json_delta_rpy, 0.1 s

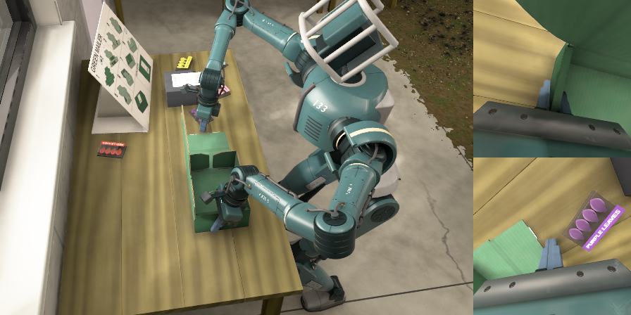R 417 -193 13, 14 -3 -99, -36 -93 -3, 0. L 441 222 22, 38 0 -92, 0 -100 0, 9. Base. Camera 556 978 1111, -15 -67 -73, -98 19 3

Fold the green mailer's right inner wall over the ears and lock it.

{"right": {"position": {"x": 0.9, "y": 2.9, "z": 0.0}, "rotation": {"roll": 0.3, "pitch": 0.1, "yaw": 0.5}}, "left": {"grip": 0.07}}
